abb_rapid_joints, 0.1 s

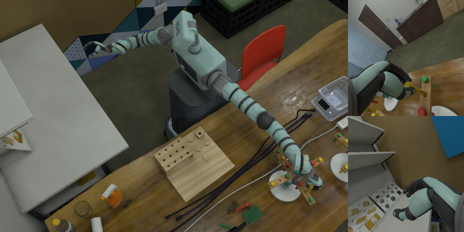R joints 25 50 8 132 135 108 -92, 525 -427 350, 97 -4 -23, 0 -99 15, 42, tips 13 12 104, 18 67 105, 3 67 105. L joints -22 84 71 37 56 -98 80, 69 909 271, 2 7 -100, 53 -85 -4, 13, tips 13 -27 104, 18 -50 105, 3 -53 105. Torso joints 197. Base. Camera 849 931 1809, -28 -41 -87, -80 60 -3
T_ROB_R: MoveAbsJ [25.3,50.3,7.7,132.4,135.2,108.1,-91.6], vmax, fine, tool0;
T_ROB_R: g_MoveTo 42.1;
T_ROB_R: Set_thumb [12.8,12.1,104.3];
T_ROB_R: Set_index [17.5,66.5,105.1];
T_ROB_R: Set_middle [3.5,67.2,104.8];
T_ROB_L: MoveAbsJ [-21.6,84.0,70.7,36.5,56.2,-98.5,80.3], vmax, fine, tool0;
T_ROB_L: g_MoveTo 12.6;
T_ROB_L: Set_thumb [12.6,-26.6,104.2];
T_ROB_L: Set_index [17.8,-50.4,104.8];
T_ROB_L: Set_middle [3.4,-53.1,105.3];
Set_torso [196.6];
Set_base [0.0,0.0,0.0];

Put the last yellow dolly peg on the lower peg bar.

T_ROB_R: MoveAbsJ [25.3,50.3,7.8,132.4,135.2,108.2,-91.6], vmax, fine, tool0;
T_ROB_R: g_MoveTo 42.4;
T_ROB_R: Set_index [17.5,66.3,105.0];
T_ROB_R: Set_middle [3.4,67.0,104.7];
T_ROB_L: MoveAbsJ [-19.6,85.4,67.4,33.3,56.1,-97.4,79.1], vmax, fine, tool0;
T_ROB_L: g_MoveTo 0.4;
T_ROB_L: Set_thumb [11.8,-35.6,101.2];
T_ROB_L: Set_index [17.3,-45.7,103.2];
T_ROB_L: Set_middle [3.8,-48.1,103.3];
Set_base [0.0,0.1,0.0];
